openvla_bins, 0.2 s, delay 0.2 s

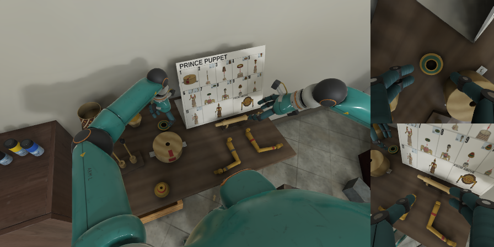R 275 -49 673, -44 14 89, 68 -60 43, 64, tips 0 -41 146, 12 39 147, -12 39 147. L -100 -18 798, -2 57 82, 76 54 -36, 65, tips 0 42 141, 12 -41 142, -12 -41 142. Base. Camera 709, 3 -57 -82

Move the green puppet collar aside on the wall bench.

128 128 128 128 128 128 128 128 128 128 128 128 128 128 128 128 128 136 142 130 126 127 135 128 128 128 128 128 128 128 128 128 128 128 128
